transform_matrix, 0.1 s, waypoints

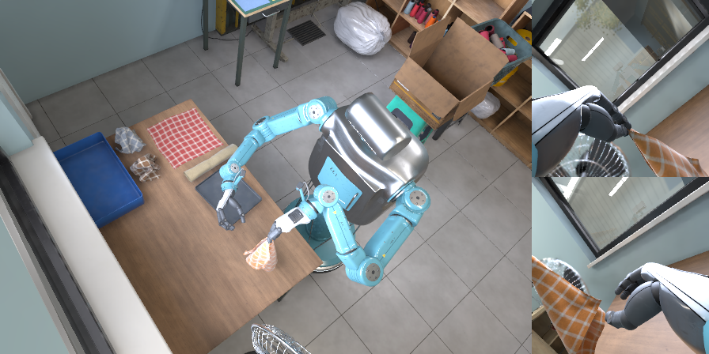R 563 -114 171, 2 98 -21, 100 0 9, 36, tips 15 22 124, 21 72 125, 4 72 125. L 561 46 372, 50 0 -86, -86 0 -50, 0, tips 10 -40 124, 21 -43 123, 9 -51 127. Base. Camera 948 261 1505, -39 -31 -87, -78 61 13
right matrix: -0.085 0.996 0.020 0.563 0.208 -0.002 0.978 -0.114 0.974 0.087 -0.207 0.171; gripper: 0.036; thumb: 0.015 0.022 0.124; index: 0.021 0.072 0.125; middle: 0.004 0.072 0.125
left matrix: 0.005 -0.863 0.504 0.561 -1.000 -0.004 0.002 0.046 0.000 -0.504 -0.863 0.372; gripper: 0.000; thumb: 0.010 -0.040 0.124; index: 0.021 -0.043 0.123; middle: 0.009 -0.051 0.127
base: 0.000 0.000 0.000

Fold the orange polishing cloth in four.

right matrix: -0.086 0.996 0.023 0.562 0.206 -0.005 0.979 -0.113 0.975 0.089 -0.204 0.171; middle: 0.004 0.073 0.125
left matrix: 0.005 -0.863 0.505 0.561 -1.000 -0.004 0.003 0.046 -0.001 -0.505 -0.863 0.372; thumb: 0.019 -0.067 0.112; index: 0.018 -0.030 0.117; middle: 0.005 -0.037 0.120
